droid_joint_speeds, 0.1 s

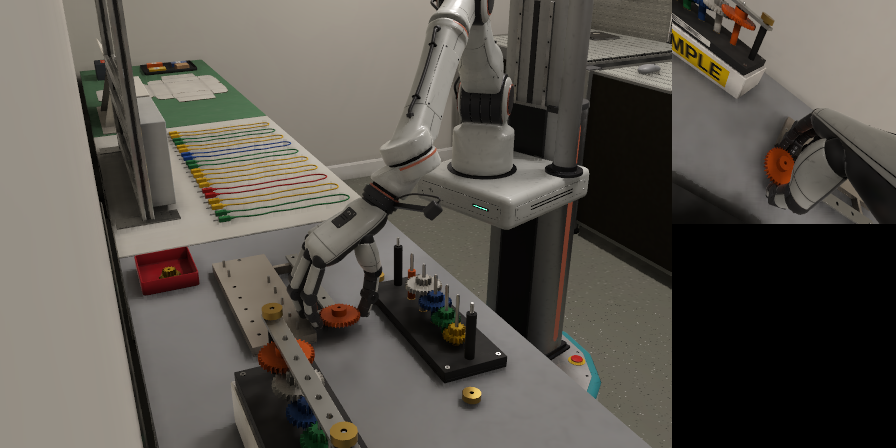R joints -28 38 89 -61 41 73, 732 262 836, 3 -1 -100, 95 -31 3, 65, tips 21 24 176, 30 111 178, 6 110 178, -18 105 173, -40 108 155. Torso joints 459. Base. Camera 1369 1073 1452, -56 -72 -40, -78 63 -3

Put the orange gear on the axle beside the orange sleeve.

[0.00, -0.11, -0.03, 0.12, 0.11, -0.21, 0.63, 0.000, 0.000, 0.000, 0.000, 0.000, 0.000, 0.000, 0.000, 0.000, 0.000, 0.000, 0.000, 0.000, 0.000, 0.000, -0.001, 0.000, 0.000, 0.00]
